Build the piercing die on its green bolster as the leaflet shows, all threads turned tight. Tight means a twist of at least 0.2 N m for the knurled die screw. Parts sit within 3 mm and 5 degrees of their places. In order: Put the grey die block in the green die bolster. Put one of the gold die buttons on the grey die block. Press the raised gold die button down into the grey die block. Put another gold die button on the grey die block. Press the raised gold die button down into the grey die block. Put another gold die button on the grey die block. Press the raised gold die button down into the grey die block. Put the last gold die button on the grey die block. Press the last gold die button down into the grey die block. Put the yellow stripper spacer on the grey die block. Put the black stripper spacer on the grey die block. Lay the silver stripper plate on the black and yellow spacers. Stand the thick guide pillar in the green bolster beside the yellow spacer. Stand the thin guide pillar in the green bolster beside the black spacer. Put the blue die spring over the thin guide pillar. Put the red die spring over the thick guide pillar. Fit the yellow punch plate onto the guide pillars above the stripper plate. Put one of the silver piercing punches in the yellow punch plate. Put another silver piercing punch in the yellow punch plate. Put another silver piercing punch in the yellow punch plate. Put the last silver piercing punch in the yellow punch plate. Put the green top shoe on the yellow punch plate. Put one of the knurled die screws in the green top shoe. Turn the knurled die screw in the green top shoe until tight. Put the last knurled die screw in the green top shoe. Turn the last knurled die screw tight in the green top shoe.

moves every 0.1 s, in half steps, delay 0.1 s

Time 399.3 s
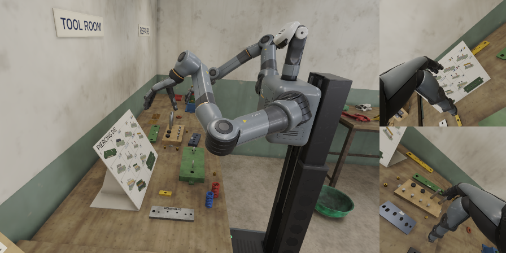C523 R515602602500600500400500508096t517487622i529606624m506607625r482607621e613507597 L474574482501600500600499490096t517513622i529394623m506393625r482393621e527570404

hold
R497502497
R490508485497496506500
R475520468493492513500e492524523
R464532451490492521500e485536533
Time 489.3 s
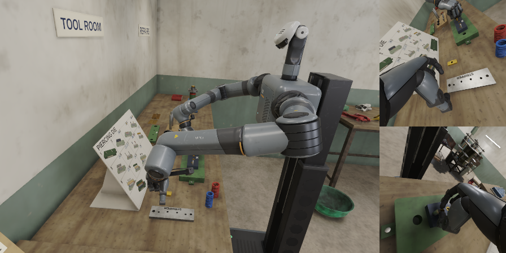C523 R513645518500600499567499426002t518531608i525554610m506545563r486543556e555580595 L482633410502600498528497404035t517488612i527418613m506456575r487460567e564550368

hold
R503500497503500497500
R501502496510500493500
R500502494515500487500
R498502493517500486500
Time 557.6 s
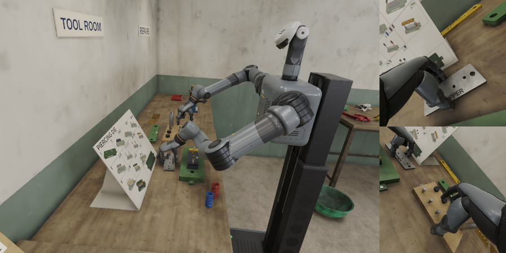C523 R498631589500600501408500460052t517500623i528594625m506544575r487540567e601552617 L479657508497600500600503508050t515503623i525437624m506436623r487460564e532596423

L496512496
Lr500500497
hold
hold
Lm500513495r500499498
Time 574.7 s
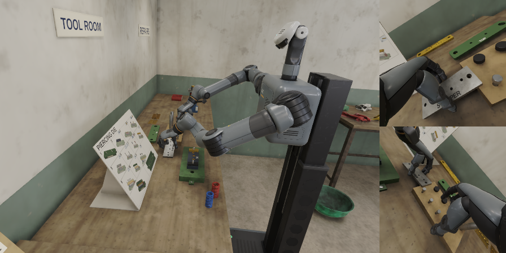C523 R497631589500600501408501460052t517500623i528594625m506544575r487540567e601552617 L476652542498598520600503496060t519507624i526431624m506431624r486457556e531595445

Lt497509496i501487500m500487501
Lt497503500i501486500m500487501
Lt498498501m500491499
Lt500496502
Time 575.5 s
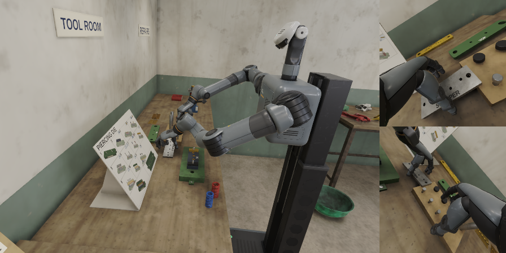C523 R497631589500600501408501460052t517500623i528594625m506544575r487540567e601552617 L476653542498598520600503496084t517511622i527411624m506412624r486457556e531595445

L503500500t500491501i500501501
L506500500t500487501
L510500498500500497500t500494501i500502500m500502500
L511502497t500485502i499510500m500508499r500500499
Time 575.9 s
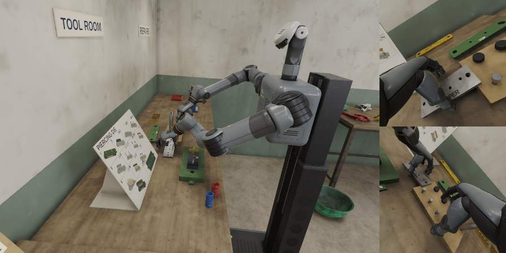C523 R497631589500600501408501460052t517500623i528594625m506544575r487540567e601552617 L477653542498598520600503496076t517504624i527412625m506412624r487460566e531595445

L511502497500500497500t501472502i499517499m500515498r500500497
L513502498500502497500t502461497i498521498m500520496
L510500498t501472497i499513498m500512498r500500497
L507502498499500499500t500507497i501488500m500488501r500500503
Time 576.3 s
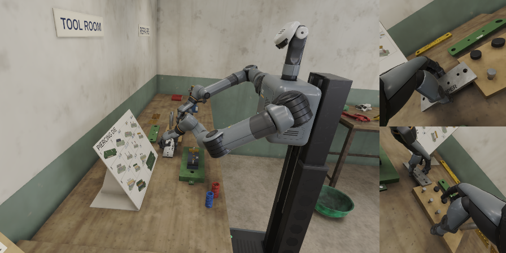C523 R498631589500600501408501460052t517500623i528594625m506544575r487540567e601552617 L479653542500598520600501496052t517490626i526422625m506422623r487460564e532596444

L506502500t500509497i501486500m500486501
Lt500509497i501485499m500486501
Lt500505499i500495499m500495500
Lt500500501i500502500m500502500
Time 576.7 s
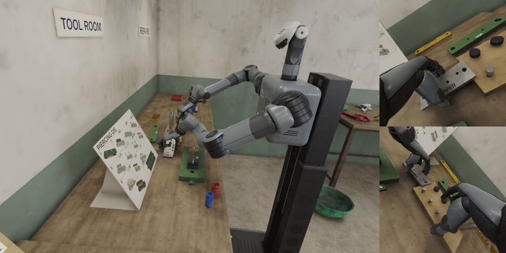C523 R497631589500600501408501460052t517500623i528594625m506544575r487540567e601552617 L480654541501598519600500495070t517495623i528409625m506409625r487460566e532596444

Lm500504500
Li500503501
Lt500497500i500504500m500502500
Lt500497500i500505500m500505500
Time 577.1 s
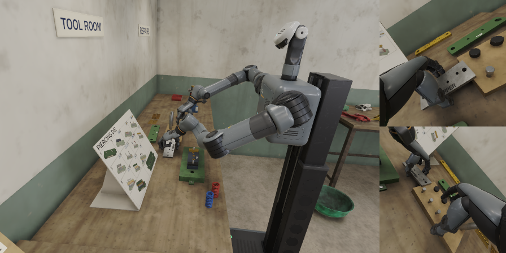C523 R497631589500600501408501460052t517500623i528594625m506544575r487540567e601552617 L480654541501598519600500495068t517496624i527411625m506411625r487460567e532596444

Lt500497500m500505500
Lt500496500i499505500m500505500
Li500505500m500505500
Lt500497500i500505500m500505500
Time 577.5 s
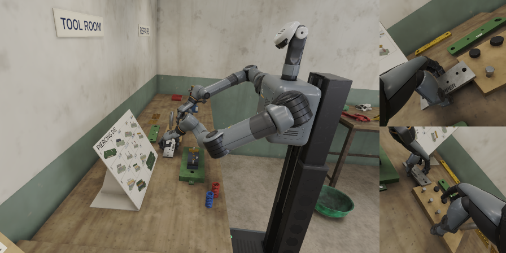C523 R497631589500600501408501460052t517500623i528594625m506544575r487540567e601552617 L480654541501598519600500495060t517492624i527416625m506416625r487460567e532596444

Lt500496500i500501500m500505500
Lt500496500m500499500
Lt500501500m500501500
Lt501485498i499509499m500509498r500500499
Lt502468493i499518497m500518495r500500497
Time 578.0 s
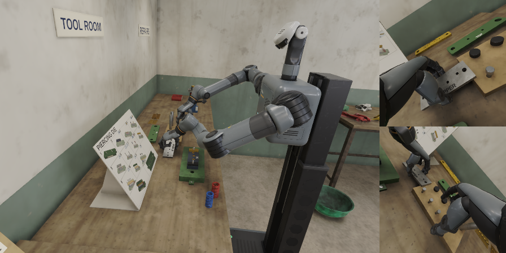C523 R497631589500600501408501460052t517500623i528594625m506544575r487540567e601552617 L480654541501598519600500495055t517489624i527418625m506418625r487460567e532596444

Lt504455487i498524496m500523493
Li498522496r500500497
Lt505455485i498524495m500524493r500500497
Li498524495r500500497
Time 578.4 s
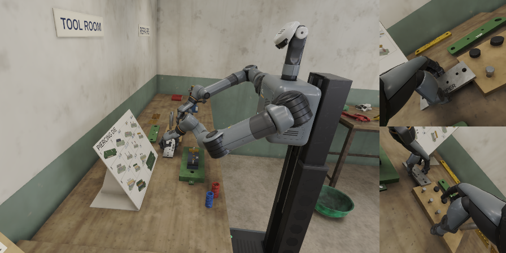C523 R497631589500600501408501460052t517500623i528594625m506544575r487540567e601552617 L480654541501598519600500496050t516486624i526421625m506420624r487460563e532596444

Lr500500497
hold
Lr500499497
hold
L500498500
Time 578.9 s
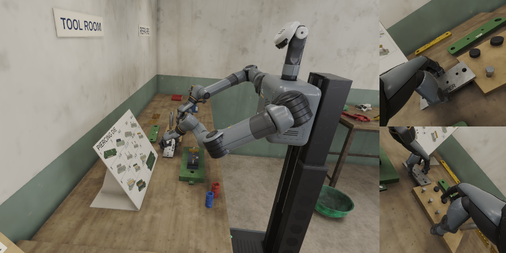C523 R497631589500600501408501460052t517500623i528594625m506544575r487540567e601552617 L480654541501598519600500495049t516486624i527421625m506420624r487460560e532596444

L500492500r500499498
L501482499
L508464491497500500500
L520450483494500500500e486482480
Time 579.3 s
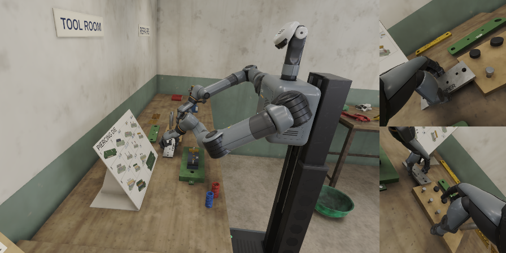C523 R497631589501600500408501460052t517500623i528594625m506544575r487540567e601552617 L481652541501598519600500496049t516486624i527421625m506420625r487458557e532596443

L535440467489500500500e483478472
L546440455483500500500
L552444450482500502500
L554452447483500500500
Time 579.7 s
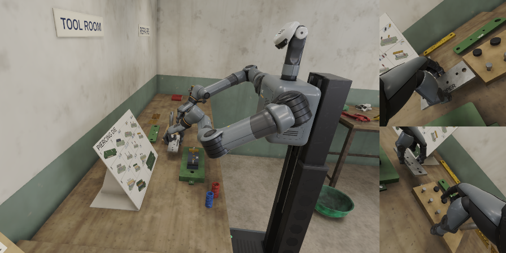C523 R497631589500600500408501460052t517500623i528594625m506544575r487540567e601552617 L487642535501599511600499496049t516486624i527421625m506420625r487458557e529593438

L557466441486500500500
L561478437492500500500e505502449
L564490434494500500500e510506443
L564494434e515508442
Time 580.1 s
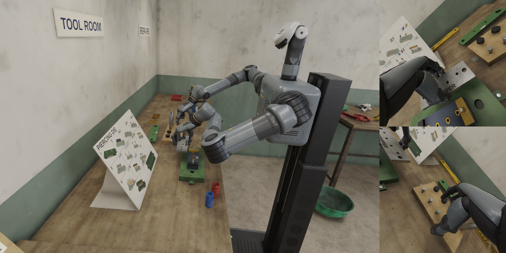C523 R497631589500600500408501460052t517500623i528594625m506544575r487540567e601552617 L499635522500600502600500496049t516486624i527421625m506420625r487458557e529592428

L560500438e516510446
L551500447499498499500e516508454
L535502464t507455485r500499500e512504470
L518504481
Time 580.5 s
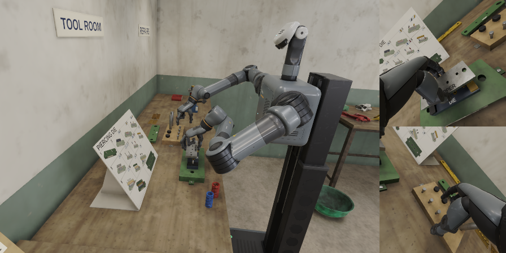C523 R497631589500600501408501460052t517500623i528594625m506544575r487540567e601552617 L512636509500600501600500497049t516486624i527421625m506420625r487458557e533594416

L508502494499500499500
hold
hold
L500496500
